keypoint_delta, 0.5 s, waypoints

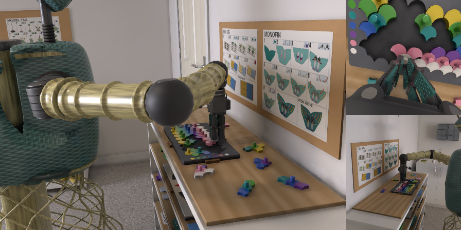R 143 419 1272, -1 100 0, -11 0 99, 12. Base. Camera 479, -1 26 97, 100 5 0

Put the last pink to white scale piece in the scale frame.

R505506502500500511502500487 B500500500
